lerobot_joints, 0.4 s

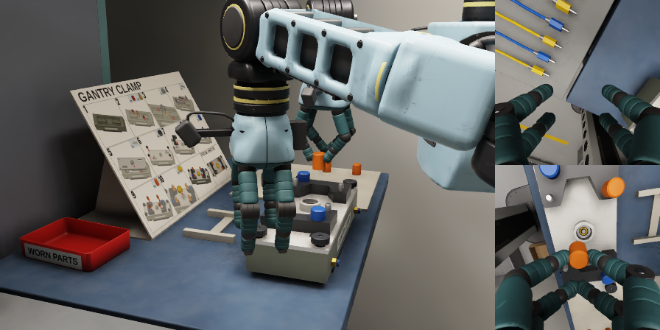R joints 98 18 -81 123 -76 100 -60, 283 -15 160, 0 -8 -100, 97 -25 3, 14, tips 19 -14 130, 19 17 131, -19 5 126, -19 -5 126. L joints 121 90 -106 135 -80 100 -25, 328 318 148, 0 0 -100, 34 -94 0, 52, tips 18 34 131, 19 -34 131, -19 -34 131, -19 34 131. Torso joints 681. Base. Camera 225 847 370, 21 -94 -26, -98 -22 0
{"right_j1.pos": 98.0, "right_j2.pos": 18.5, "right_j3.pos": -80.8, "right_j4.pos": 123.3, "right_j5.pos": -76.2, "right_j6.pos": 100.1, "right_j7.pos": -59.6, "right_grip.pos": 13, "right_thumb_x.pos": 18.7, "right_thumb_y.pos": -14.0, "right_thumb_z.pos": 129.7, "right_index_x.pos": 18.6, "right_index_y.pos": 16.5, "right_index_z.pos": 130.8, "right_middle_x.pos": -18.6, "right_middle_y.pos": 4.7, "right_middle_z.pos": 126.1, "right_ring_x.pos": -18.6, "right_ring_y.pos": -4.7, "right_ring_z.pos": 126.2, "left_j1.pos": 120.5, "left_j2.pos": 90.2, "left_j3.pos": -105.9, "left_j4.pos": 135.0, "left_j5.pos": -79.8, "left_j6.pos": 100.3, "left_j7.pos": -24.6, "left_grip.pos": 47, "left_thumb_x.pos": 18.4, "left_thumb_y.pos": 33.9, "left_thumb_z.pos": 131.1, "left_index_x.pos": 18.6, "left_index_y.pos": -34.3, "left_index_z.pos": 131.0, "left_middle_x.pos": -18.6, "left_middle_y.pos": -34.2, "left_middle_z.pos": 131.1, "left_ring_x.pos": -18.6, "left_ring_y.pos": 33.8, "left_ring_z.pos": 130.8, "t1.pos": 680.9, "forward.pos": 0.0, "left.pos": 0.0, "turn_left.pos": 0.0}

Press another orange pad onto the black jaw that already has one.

{"right_j1.pos": 97.3, "right_j2.pos": 4.5, "right_j3.pos": -85.3, "right_j4.pos": 116.1, "right_j5.pos": -80.3, "right_j6.pos": 95.5, "right_j7.pos": -53.7, "right_grip.pos": 0, "right_thumb_x.pos": 18.7, "right_thumb_y.pos": 15.7, "right_thumb_z.pos": 112.9, "right_index_x.pos": 18.6, "right_index_y.pos": -28.5, "right_index_z.pos": 95.8, "right_middle_x.pos": -18.6, "right_middle_y.pos": -25.0, "right_middle_z.pos": 103.1, "right_ring_x.pos": -18.6, "right_ring_y.pos": 25.3, "right_ring_z.pos": 102.2, "left_j1.pos": 120.5, "left_j2.pos": 90.0, "left_j3.pos": -105.9, "left_j4.pos": 135.0, "left_j5.pos": -79.7, "left_j6.pos": 100.2, "left_j7.pos": -24.4, "left_grip.pos": 47, "left_thumb_x.pos": 18.4, "left_thumb_y.pos": 34.1, "left_thumb_z.pos": 131.1, "left_index_x.pos": 18.6, "left_index_y.pos": -34.1, "left_index_z.pos": 131.0, "left_middle_x.pos": -18.6, "left_middle_y.pos": -34.1, "left_middle_z.pos": 131.0, "left_ring_x.pos": -18.6, "left_ring_y.pos": 34.8, "left_ring_z.pos": 130.8, "t1.pos": 680.7, "forward.pos": 0.1, "left.pos": 0.0, "turn_left.pos": 0.0}
